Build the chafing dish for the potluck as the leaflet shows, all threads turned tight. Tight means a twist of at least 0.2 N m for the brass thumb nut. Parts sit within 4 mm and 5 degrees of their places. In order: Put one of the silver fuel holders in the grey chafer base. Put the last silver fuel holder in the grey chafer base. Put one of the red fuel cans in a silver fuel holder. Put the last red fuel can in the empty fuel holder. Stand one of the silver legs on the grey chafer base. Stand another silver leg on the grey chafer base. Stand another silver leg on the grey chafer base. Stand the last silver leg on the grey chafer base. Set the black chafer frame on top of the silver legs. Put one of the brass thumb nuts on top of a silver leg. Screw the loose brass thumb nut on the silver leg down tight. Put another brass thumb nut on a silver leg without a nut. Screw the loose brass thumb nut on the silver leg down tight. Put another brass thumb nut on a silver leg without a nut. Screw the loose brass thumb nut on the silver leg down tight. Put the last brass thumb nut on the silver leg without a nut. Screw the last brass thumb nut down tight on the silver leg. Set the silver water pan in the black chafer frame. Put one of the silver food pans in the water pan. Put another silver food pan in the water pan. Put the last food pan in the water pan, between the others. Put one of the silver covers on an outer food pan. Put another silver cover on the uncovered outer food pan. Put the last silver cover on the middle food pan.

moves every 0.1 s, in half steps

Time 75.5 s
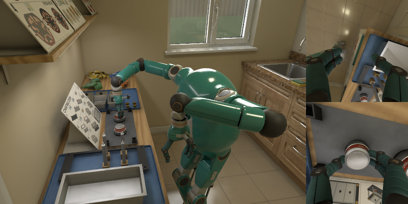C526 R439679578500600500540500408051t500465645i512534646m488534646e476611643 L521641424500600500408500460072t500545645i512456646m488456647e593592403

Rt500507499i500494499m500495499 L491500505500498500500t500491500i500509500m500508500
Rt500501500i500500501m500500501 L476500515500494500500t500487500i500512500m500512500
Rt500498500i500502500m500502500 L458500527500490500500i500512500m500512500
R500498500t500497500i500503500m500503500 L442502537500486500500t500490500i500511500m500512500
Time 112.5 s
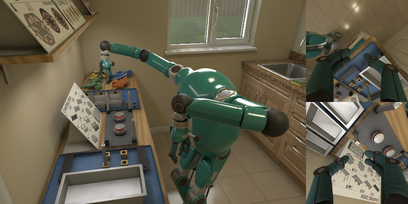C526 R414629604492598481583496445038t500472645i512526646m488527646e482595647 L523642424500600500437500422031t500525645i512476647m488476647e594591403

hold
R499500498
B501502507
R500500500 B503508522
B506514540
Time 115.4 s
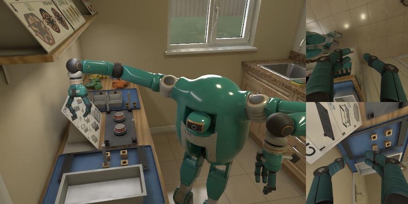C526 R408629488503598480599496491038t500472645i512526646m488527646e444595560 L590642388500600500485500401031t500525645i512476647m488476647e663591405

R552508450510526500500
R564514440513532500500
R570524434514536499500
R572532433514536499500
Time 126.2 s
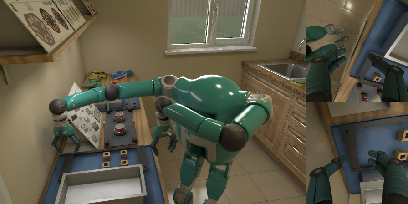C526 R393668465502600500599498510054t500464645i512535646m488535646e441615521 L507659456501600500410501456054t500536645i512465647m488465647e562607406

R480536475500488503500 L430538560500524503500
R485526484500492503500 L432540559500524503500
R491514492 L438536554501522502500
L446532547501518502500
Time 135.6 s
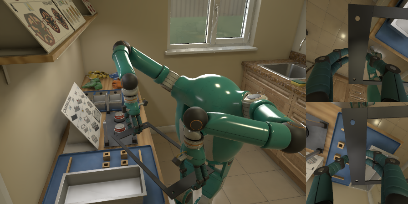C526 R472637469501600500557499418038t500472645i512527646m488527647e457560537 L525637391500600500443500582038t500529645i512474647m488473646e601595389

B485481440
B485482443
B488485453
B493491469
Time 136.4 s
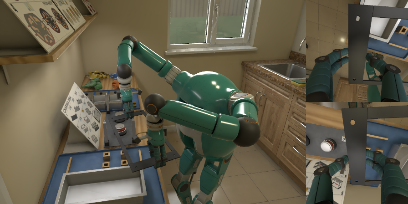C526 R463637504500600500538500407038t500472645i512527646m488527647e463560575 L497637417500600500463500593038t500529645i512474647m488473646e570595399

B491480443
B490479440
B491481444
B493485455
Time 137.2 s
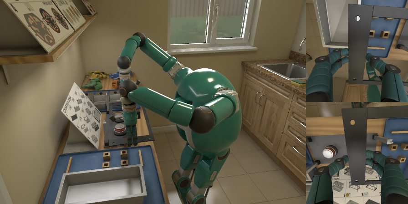C526 R458637539500600499518499402038t500472645i512527646m488527647e475560610 L474636446500600500483500599038t500529645i512474647m488473646e540595414

hold
hold
hold
hold
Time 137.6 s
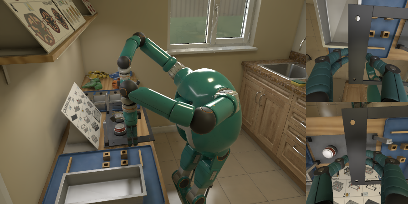C526 R458637539500600500518499402038t500472645i512527646m488527647e475560610 L474636446500600500483500599038t500529645i512474647m488473646e540595414

R500498500
L502498499
hold
R495498504 L495496504
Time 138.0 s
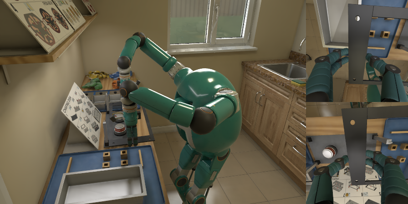C526 R458637539500600500518499402038t500472645i512527646m488527647e475560610 L474636446500600500483500599038t500529645i512474647m488473646e540595414

R478494511 L478496511
R460492520 L461494519
R451492532 L453492531
R451492541 L451490541
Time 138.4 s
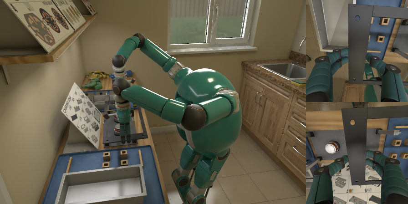C526 R450636544500600500518499402038t500472645i512527646m488527647e474562613 L466635451500600500483500599038t500529645i512474647m488473646e533595419

R456492547 L456492547
R462494552500500503500 L462492552
R468494555 L469494554500500503500
R473496558 L473496558
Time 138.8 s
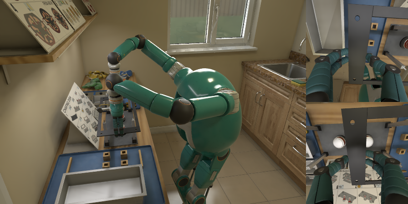C526 R441635555500600499518499402038t500472645i512527646m488527647e476566621 L457634463499600500483500599038t500529645i512474647m488473646e524594428

R480496561 L478498562
R482496564 L484496562
R487496563e521512542 L487496563
R488498564501500502500e523512541 L491498564
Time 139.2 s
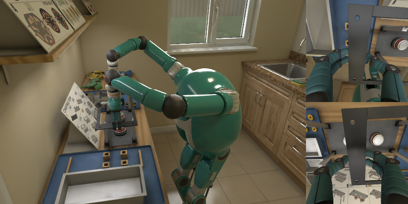C526 R438635569500600499518500402038t500472645i512527646m488527647e479569630 L454634477499600500483500599038t500529645i512474647m488473646e517593437

R491498564e524516542 L491498564
R491500564e524518542 L491498564
R491498564 L491498564500500503500
R491502562500500503500 L491500562
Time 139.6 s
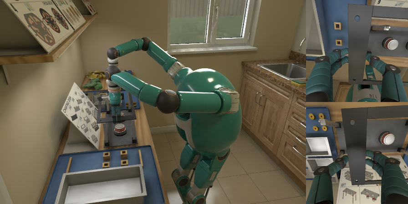C526 R435635583499600499518500402038t500472645i512527646m488527647e484573639 L452634491498600499483500599038t500529645i512474647m488473646e512592446

R493518552 L493518552
R493526539 L493526539
R495528519 L495530519
R498524507 L498524507
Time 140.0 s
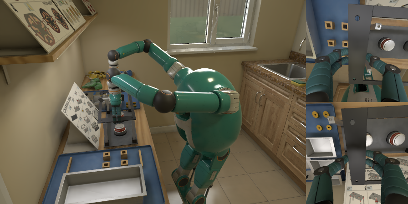C526 R434641590498600499518500402038t500472645i512527646m488527647e487577644 L450640498498600499483500599038t500529645i512474647m488473646e509595452

R501512502 L501512502
hold
hold
hold
R500498500
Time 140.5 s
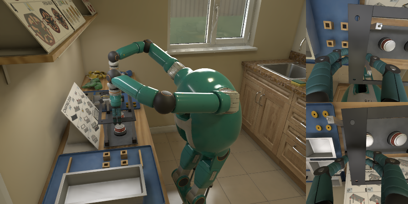C526 R434642590498600499518500402038t500472645i512527646m488527647e487578645 L450641498498600499483500599038t500529645i512474647m488473646e509596451

R501500504 L501498504
R500500510 L500500510
R502502512 L500500513
R500502510 L500500510
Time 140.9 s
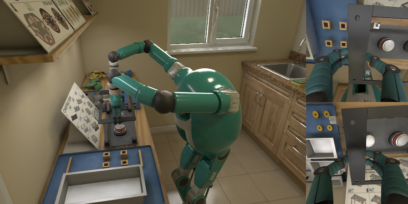C526 R434642592498600499518500402038t500472645i512527646m488527647e488578646 L450642500498600499483500599038t500529645i512474647m488473646e509596453

R500500510 L500500510
R500500510 L500502510
R500502510 L500500510
R500502510 L500500510
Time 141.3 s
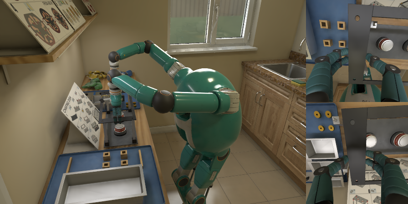C526 R434643594498600499518500402038t500472645i512527646m488527647e489579647 L450642502498600499483500599038t500529645i512474647m488473646e508596454

R502502512 L500500510
R502502512 L500502510
R500500510 L500500510
R500500510 L500500510
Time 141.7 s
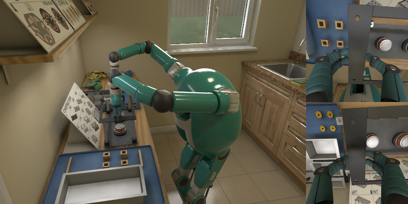C526 R434644597498600499518500402038t500472645i512527646m488527647e490580648 L450643504498600499483500599038t500529645i512474647m488473646e508597455

R500502510 L500500510
R503502510 L500502510
R502500509 L500500510t500488497i500510497m500507499
R500500510497500500500 L500500510
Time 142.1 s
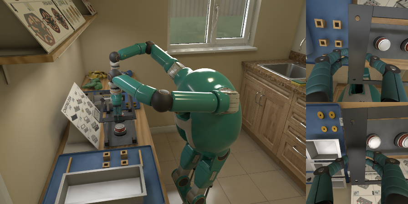C526 R435644599498600499518500402038t500472645i512527646m488527647e491581649 L450643506498600499483500599038t500529645i512473647m488473647e507597457

R500502510 L500500510
R500502510500502500500 L500502510
R500500510 L500500510
R500500510 L500500510500502500500
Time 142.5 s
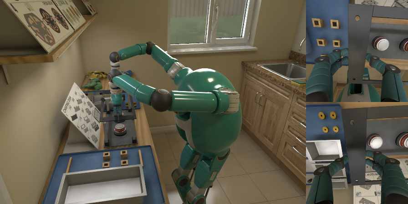C526 R435645601498600499517499402038t500472645i512527646m488527647e492582651 L450644509498600499483500599038t500529645i512473647m488473647e507597459

R502502512 L500500510
R502502512 L500502510
R500502510 L500502510
R500500510 L500500510
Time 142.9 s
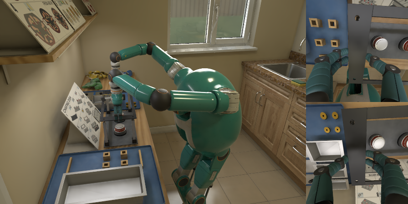C526 R435646603498600499517499402038t500472645i512527646m488527647e493583652 L450645511498600499484500599038t500529645i512473647m488473647e506597460

R502500509 L500500510
R502502509 L499500508
R502504506 L499504506
R501506502 L501506502
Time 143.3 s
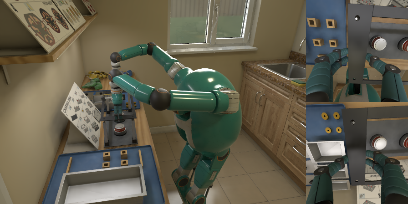C526 R435647605498600499517499402038t500472645i512527646m488527647e494584653 L450646512498600499484501599038t500529645i512473647m488473647e506598462

R500506500 L502506499
R500506500 L500506500
R500506500 L500506500
R500506500 L500506500
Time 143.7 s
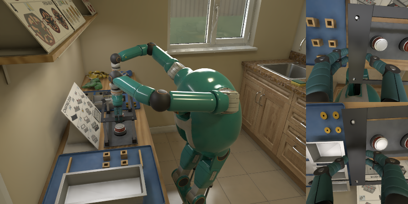C526 R435649605498600499517499402038t500472645i512527646m488527647e494584653 L450648512498600499484500599038t500529645i512473647m488473647e506599462

R500506500 L500506500
R502506499 L500506500
R502506499 L502506499
R500504500 L503504500
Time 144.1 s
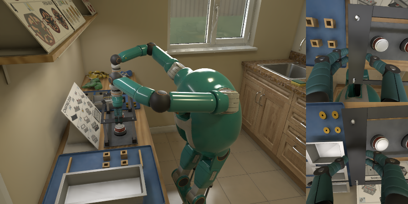C526 R435651605498600499517499402038t500472645i512527646m488527647e494584653 L450649512498600499484500599038t500529645i512473647m488473647e505600461

R500502500 L501502502
R500504500 L500502500
L500502500
R500498500 L500498500
hold
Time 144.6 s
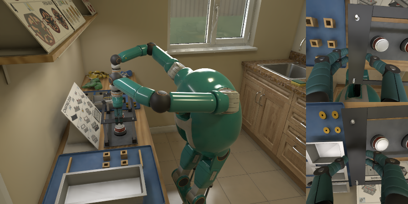C526 R435651605498600499517499402038t500472645i512527646m488527646e494584653 L450650512498600499484500599038t500528645i512473647m488473647e505600461

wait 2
Lm500508498
hold
Ri500492499m500491498 Li500509497
R500502500t500506498i500496499m500496499 L500500500t500495499i500504499m500504499
R500500500t500499500i500500499m500501500 Lt500501500i500499500m500499500
Rt500498500i500502500m500502500 Lt500502500i500499500m500498500
Rt500497500i500503500m500503500 Lt500503500i500497500m500497500
Rt500497500i500504500m500504500 Lt500504500i500496500m500496500
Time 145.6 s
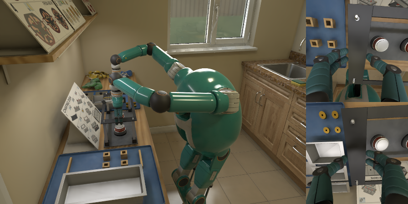C526 R435651605498600499517499402043t500469645i512529646m488529647e494584653 L450650512498600499484500599043t500531645i512471647m488471647e505600461

Rt500492500i500508500m500508500 Lt500508500i500491500m500491500
Rt500494500 Lt500506500m500493500
Rt500495500
Li500498500
hold
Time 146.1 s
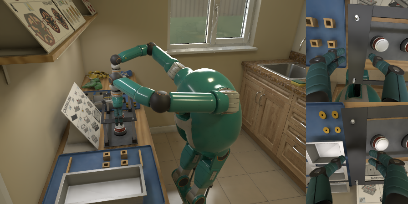C526 R435651605498600499517499402057t500462645i512537646m488537647e494584653 L450650512498600499484500599057t500538645i512463647m488463647e505600461

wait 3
L500498500
hold
hold
R500488500 L500490500
R500472500 L500474500
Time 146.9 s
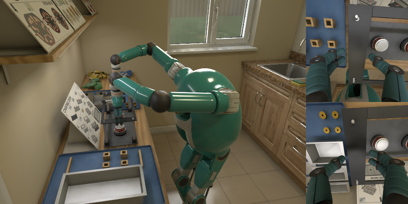C526 R435650605498600499517499402057t500462645i512537646m488537647e494584653 L450649512498600499484500599057t500538645i512463647m488463647e505599461

R503452503 L503452497
R505434506 L505434493
R516424523 L521438472
R531426547 L544456443
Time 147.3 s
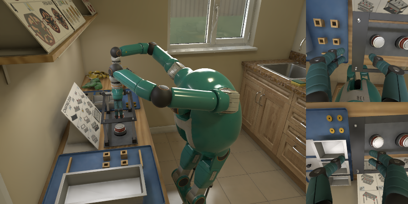C526 R436636607498600499517499402057t500462645i512537646m488537647e496584654 L452637510497600499484500599057t500538645i512463647m488463647e507593459

R542452567 L562478421
R548488577502500499500 L568492416
R547530576e556556537 L568498416e556484405
R540564565 L566502417e564480411
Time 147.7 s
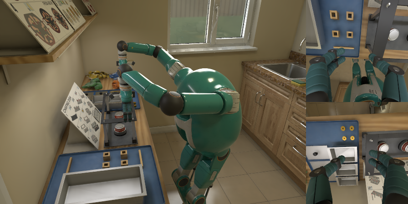C526 R446633623498600499517499401057t500462645i512537646m488537647e508594662 L466634492497600499484500599057t500538645i512463647m488463647e517591438

R533586553500500497500 L568502416
R528596547 L570506415
R524596542502500499500 L567506414
R525594539 L567506414
